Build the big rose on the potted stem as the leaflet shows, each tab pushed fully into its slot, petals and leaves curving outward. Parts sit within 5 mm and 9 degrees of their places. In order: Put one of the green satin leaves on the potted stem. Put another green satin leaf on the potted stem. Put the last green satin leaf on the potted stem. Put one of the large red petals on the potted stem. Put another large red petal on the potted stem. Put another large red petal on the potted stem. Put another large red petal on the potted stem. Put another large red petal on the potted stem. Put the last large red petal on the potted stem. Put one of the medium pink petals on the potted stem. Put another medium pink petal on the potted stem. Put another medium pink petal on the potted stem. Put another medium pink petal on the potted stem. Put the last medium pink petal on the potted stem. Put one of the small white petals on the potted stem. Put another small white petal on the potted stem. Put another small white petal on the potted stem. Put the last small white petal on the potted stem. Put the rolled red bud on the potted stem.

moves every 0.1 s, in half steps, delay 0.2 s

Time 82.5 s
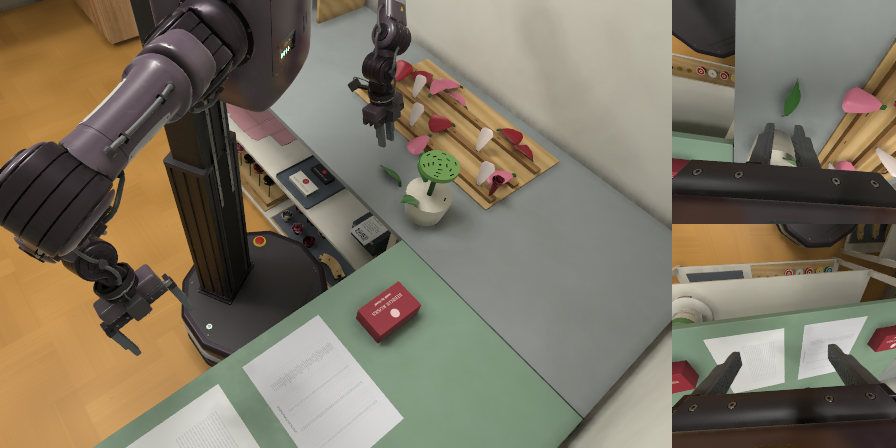C554 R438723346539591485571481567110e438600327 L554733490522596485568495573024e543620563

R499476502e493472500 L499476502e506470494
L499490502
hold
hold
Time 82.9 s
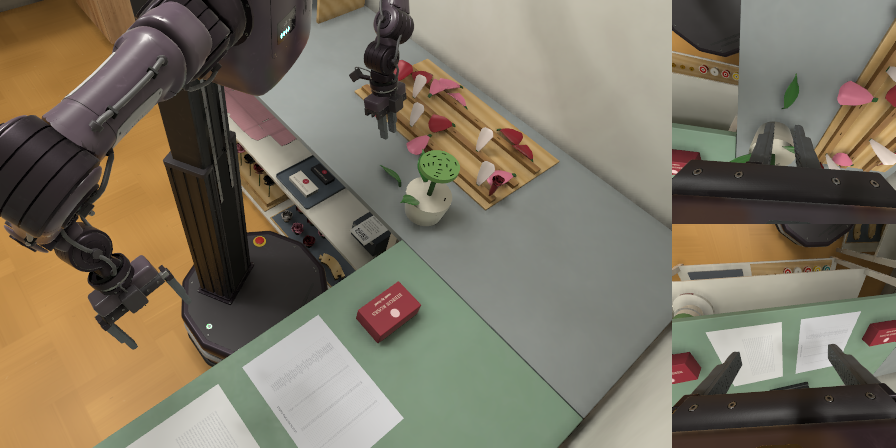C554 R438716346539591485571481567110e437592327 L555726490522596485568495573024e544612562

hold
hold
B501500500
B508496500
B520489500
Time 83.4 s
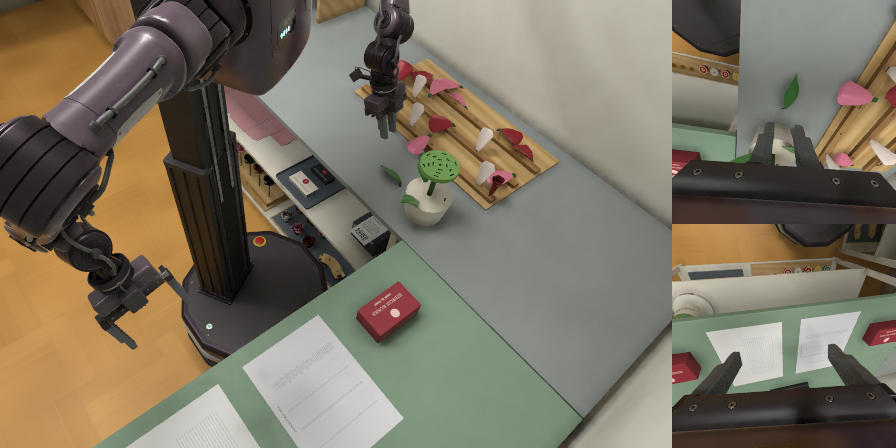C554 R438716346539591485571481567110e437592327 L555726490522596485568495573024e544611562

B530484500
B532483500
B525486500
B512493500
